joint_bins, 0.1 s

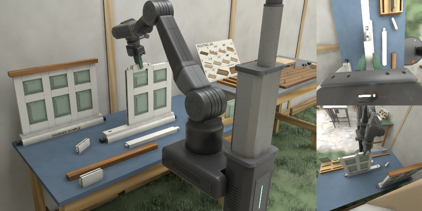R joints 4 52 49 -15 78 89, 712 -164 388, 0 -26 -97, -100 0 0, 19. Torso joints 519. Base. Camera -674 817 821, 73 -58 -37, -63 -78 0

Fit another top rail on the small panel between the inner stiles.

128 129 128 128 127 128 0 128 128 128 128
